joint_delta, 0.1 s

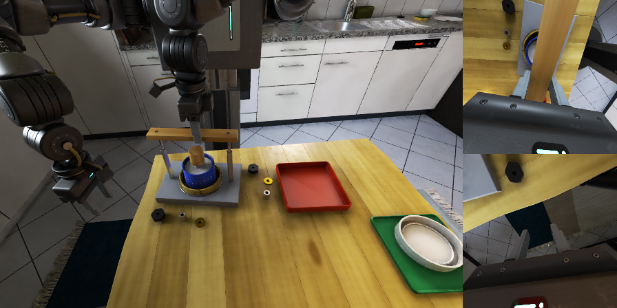R joints 98 25 -125 86 -59 10 65, 559 -256 881, 0 0 -100, 100 -7 0, 44. L joints 108 -2 -106 107 -69 13 105, 411 -7 991, 1 0 -100, -100 6 -1, 37. Torso joints 751. Base. Camera 871 103 1324, -75 -4 -66, -3 100 -3

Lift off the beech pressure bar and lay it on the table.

L518505514502492521500488 B500500500
